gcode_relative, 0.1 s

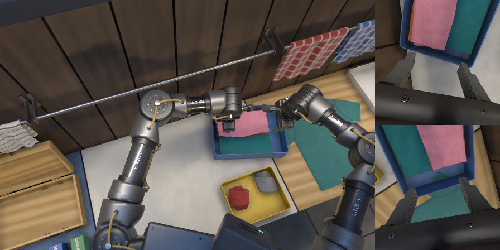R 647 -195 238, 22 5 -97, 95 23 23, 70. L 599 5 239, 25 -7 -97, -94 -24 -23, 70. Camera 82 76 1284, 41 8 -91, 19 -98 0

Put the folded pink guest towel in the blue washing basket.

T1 G91 G1 X0.9 Y0.1 Z7.7
T2 G91 G1 X0.1 Y0.1 Z8.4
